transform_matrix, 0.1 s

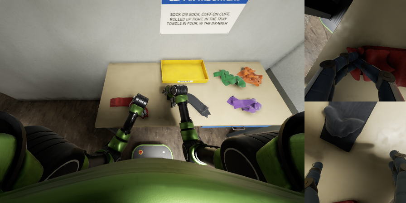R 523 -131 877, 0 0 -100, -86 -51 0, 126, tips 0 -75 145, 12 74 147, -12 74 147. L 399 73 859, -22 -16 -96, 77 57 -27, 0, tips 0 6 145, 12 -3 147, -12 -4 147. Base. Head 0 63. Camera 96 0 1674, 45 0 -89, 0 -100 0
right matrix: 0.514 -0.858 0.001 0.523 -0.858 -0.514 0.002 -0.131 -0.001 -0.002 -1.000 0.877; gripper: 0.126; thumb: 0.000 -0.075 0.145; index: 0.012 0.074 0.147; middle: -0.012 0.074 0.147
left matrix: -0.596 0.773 -0.217 0.399 0.803 0.574 -0.161 0.073 0.000 -0.270 -0.963 0.859; gripper: 0.000; thumb: 0.000 0.006 0.145; index: 0.012 -0.003 0.147; middle: -0.012 -0.004 0.147
base: 0.000 0.000 0.000
head: 0.000 1.100

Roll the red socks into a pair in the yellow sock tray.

right matrix: 0.514 -0.858 0.001 0.524 -0.858 -0.514 0.002 -0.131 -0.001 -0.002 -1.000 0.877; thumb: 0.000 -0.075 0.146; middle: -0.012 0.074 0.146
left matrix: -0.589 0.721 -0.366 0.407 0.808 0.526 -0.264 0.078 0.002 -0.451 -0.892 0.868; thumb: 0.000 -0.018 0.132; index: 0.012 0.017 0.136; middle: -0.012 0.014 0.137
head: 0.001 1.099
